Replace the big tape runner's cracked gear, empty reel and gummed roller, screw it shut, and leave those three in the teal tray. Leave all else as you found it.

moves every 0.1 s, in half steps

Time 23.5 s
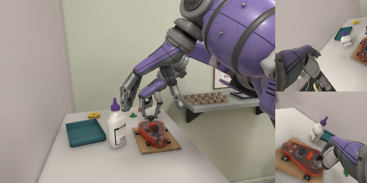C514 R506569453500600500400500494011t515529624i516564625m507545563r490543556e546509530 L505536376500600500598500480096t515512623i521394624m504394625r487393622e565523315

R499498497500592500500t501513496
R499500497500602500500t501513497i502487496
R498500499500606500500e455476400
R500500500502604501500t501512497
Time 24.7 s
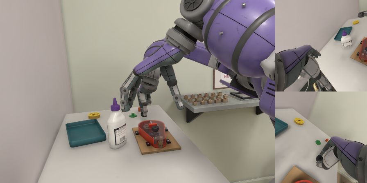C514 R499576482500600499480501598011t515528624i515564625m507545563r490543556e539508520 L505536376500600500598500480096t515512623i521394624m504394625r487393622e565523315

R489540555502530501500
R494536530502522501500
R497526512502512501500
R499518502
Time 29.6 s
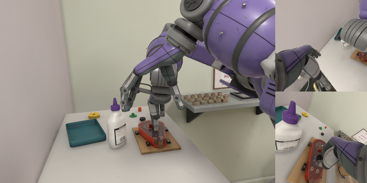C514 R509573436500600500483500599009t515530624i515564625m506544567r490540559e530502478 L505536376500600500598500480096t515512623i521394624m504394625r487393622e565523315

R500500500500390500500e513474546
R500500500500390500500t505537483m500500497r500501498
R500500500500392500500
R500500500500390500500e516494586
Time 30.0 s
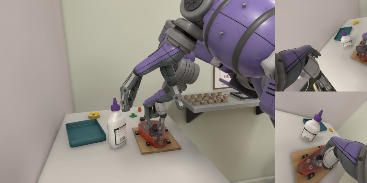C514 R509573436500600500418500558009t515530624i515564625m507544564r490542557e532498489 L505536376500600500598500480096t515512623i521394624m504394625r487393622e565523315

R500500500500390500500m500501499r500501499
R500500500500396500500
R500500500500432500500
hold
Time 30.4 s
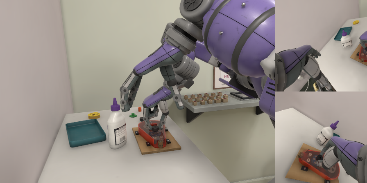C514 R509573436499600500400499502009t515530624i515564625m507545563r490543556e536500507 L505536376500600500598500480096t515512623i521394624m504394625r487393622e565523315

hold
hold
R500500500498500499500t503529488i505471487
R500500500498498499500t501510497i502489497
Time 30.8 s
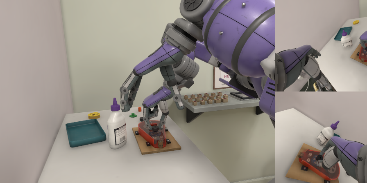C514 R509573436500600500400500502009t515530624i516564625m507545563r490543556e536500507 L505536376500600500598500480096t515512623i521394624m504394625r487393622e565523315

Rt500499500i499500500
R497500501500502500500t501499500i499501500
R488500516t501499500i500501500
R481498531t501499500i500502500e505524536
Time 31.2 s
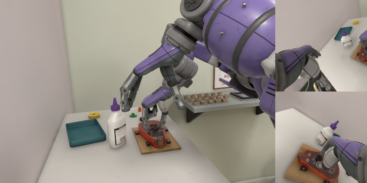C514 R507573438500600500400500502016t516525625i516566626m507545563r490543556e537501509 L505536376500600500598500480096t515512623i521394624m504394625r487393622e565523315

R506498529t500496500i500505500m500500502r500499502e506522534
R537500507i499503499m500499506r500499505
R535500464t500498500i500502500r500498506
R511500432t500501500m500500506r500499506
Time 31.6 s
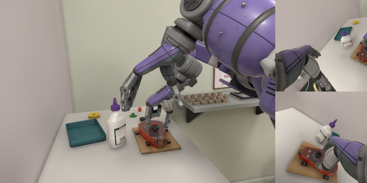C514 R512573437499600500400499503023t515523624i514577626m507544568r490541561e536503510 L505536376500600500598500480096t515512623i521394624m504394625r487393622e565523315

R474500443t500501500m500500502r500499505
R454502480i501492499m500500505
R461500534i500498500m500499503r500500502
R489500568m500500502e528502567
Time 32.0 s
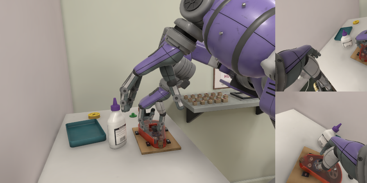C514 R505573435500600500400500502021t521520625i515570626m507543573r490540566e534504506 L505536376500600500598500480096t515512623i521394624m504394625r487393622e565523315

R526500557m500500501
R545500522t493507499
R536500467
R511500432t500501500
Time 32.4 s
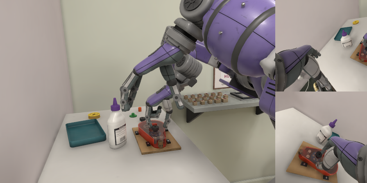C514 R511573437499600500400499503021t515524624i514576626m507543574r490540566e536503510 L505536376500600500598500480096t515512623i521394624m504394625r487393622e565523315

R477500442
R456500481i501493499
R462500537i500498499e511508537
R489502568e528502567
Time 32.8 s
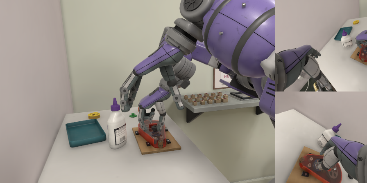C514 R506573435500600500400500502021t521520625i515569625m507543574r490540566e534504506 L505536376500600500598500480096t515512623i521394624m504394625r487393622e565523315

R524500556i500501500
R544500519t493506499
R536500467
R510500434
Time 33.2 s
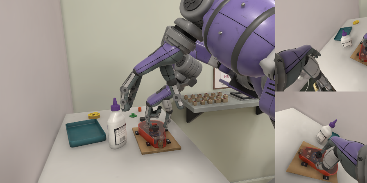C514 R511573436499600500400499503021t515524624i514576626m507543574r490540566e536503510 L505536376500600500598500480096t515512623i521394624m504394625r487393622e565523315

R476502444
R456500481i501493499
R463500535i500498500
R489500568e527502564
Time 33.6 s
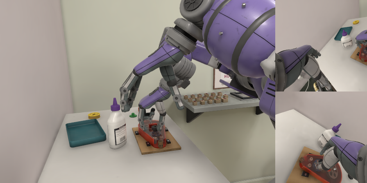C514 R505573435500600499400500502022t520520625i515570625m507543574r490540566e534504506 L505536376500600500598500480096t515512623i521394624m504394625r487393622e565523315

R526500557t498501500
R545500522t494507499
R536502467
R511500432t500501500
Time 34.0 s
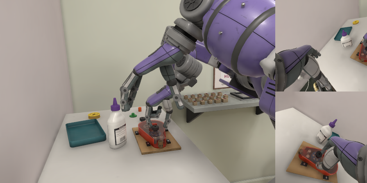C514 R512573439499600500400499503019t515524624i514573626m507543574r490540566e536503510 L505536376500600500598500480096t515512623i521394624m504394625r487393622e565523315

R477500442
R456500481i501493499
R461500534
R489500568i500499500e528502567
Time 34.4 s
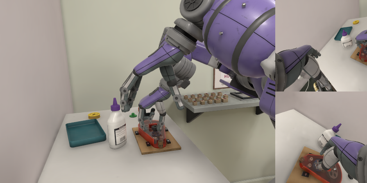C514 R505573435500600499400500502021t521521625i515569625m507543574r490540566e534504506 L505536376500600500598500480096t515512623i521394624m504394625r487393622e565523315

R526500557
R546502525t492506499i500501500
R536502467
R511500432t500501500
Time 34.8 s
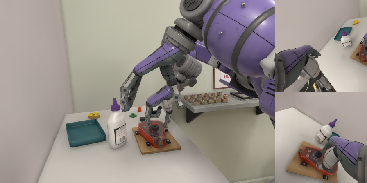C514 R512573437499600500400499503021t514524624i514576626m507543574r490540566e537503511 L505536376500600500598500480096t515512623i521394624m504394625r487393622e565523315

R475500441t501500500i501497500
R454500480i501492499
R463500535i500497500e512504535
R489500568i500499500
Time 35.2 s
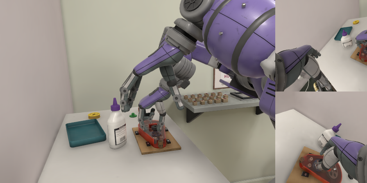C514 R505573435500600499400500502021t521520625i515569625m507543574r490540566e534504506 L505536376500600500598500480096t515512623i521394624m504394625r487393622e565523315

R527500555i500501500
R545500522t493506499
R536500467
R510500434
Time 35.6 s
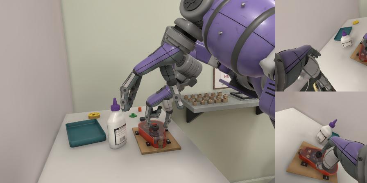C514 R512573437499600500400499503021t515524624i514576626m507543574r490540566e536503510 L505536376500600500598500480096t515512623i521394624m504394625r487393622e565523315

R476500444i501496500
R456500481i501492499e491506482
R463500535i500498500e512502535
R489502568t501500500
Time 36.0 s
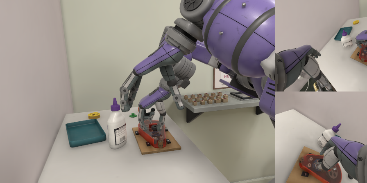C514 R506573435500600500400500502022t519520625i515569625m507543574r490540566e534503506 L505536376500600500598500480096t515512623i521394624m504394625r487393622e565523315

R525502554t498501500
R544500519t496507499
R537500465t499503500
R511500432t500501500
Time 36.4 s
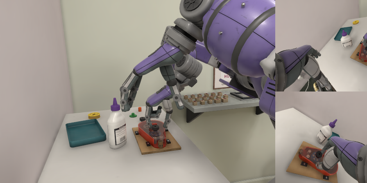C514 R512573436499600500400499502021t515524624i514577626m507543574r490540566e536503510 L505536376500600500598500480096t515512623i521394624m504394625r487393622e565523315

R476500444
R455500483i501493499
R461500534i500498500e511506537
R490500566e527502564
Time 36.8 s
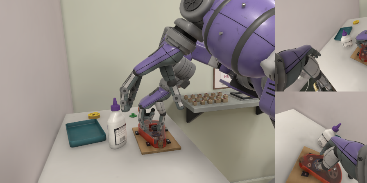C514 R506573435500600500400500502022t518519625i515569626m507543574r490540566e534504506 L505536376500600500598500480096t515512623i521394624m504394625r487393622e565523315

R525500554i500501500
R544500519t497507499
R536500467t499502500
R511500432
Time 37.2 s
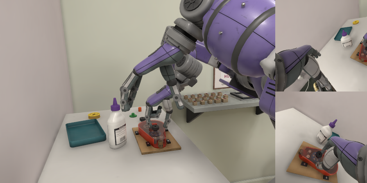C514 R512573436499600500400499502021t515524625i514576626m507543574r490540566e536503510 L505536376500600500598500480096t515512623i521394624m504394625r487393622e565523315

R476502444i500496500
R454502480i500493499
R460500536i500498500e512504535
R489500568
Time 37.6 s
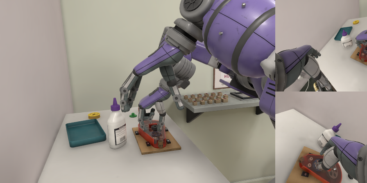C514 R505573435500600500400500502023t518518625i515570626m507543574r490540566e534504506 L505536376500600500598500480096t515512623i521394624m504394625r487393622e565523315

R527498555
R545500517t498507499
R537500465
R510500434
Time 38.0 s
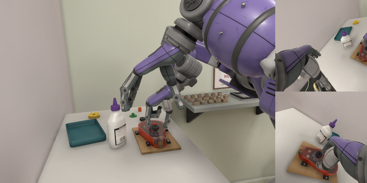C514 R512573436499600500400499502021t515524625i514576626m507543574r490540566e536503510 L505536376500600500598500480096t515512623i521394624m504394625r487393622e565523315

R476500444
R455502483i501493499
R461500534i500498500e512504535
R486500565t500499500
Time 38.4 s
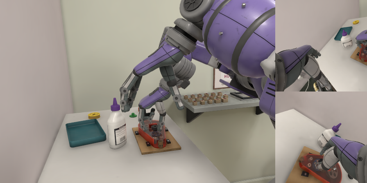C514 R505573435500600500400500502023t518519625i515569626m507543574r490540566e534504506 L505536376500600500598500480096t515512623i521394624m504394625r487393622e565523315

R511498537i500501500
R520498496t497507499
R518498477
Rt500501500
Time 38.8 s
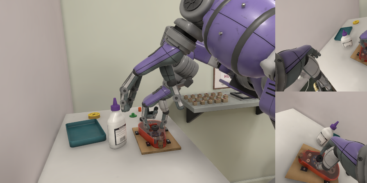C514 R508573436500600500400500502018t514524624i515570626m507543574r490540566e536503509 L505536376500600500598500480096t515512623i521394624m504394625r487393622e565523315

hold
hold
hold
hold
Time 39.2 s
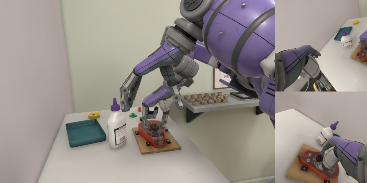C514 R509573436500600500400500502018t515524625i515570626m507543574r490540566e536503509 L505536376500600500598500480096t515512623i521394624m504394625r487393622e565523315

Rt501506500i500494500
R500500500t500506500
Rt500505500i500494500
Rt500501499i500498499
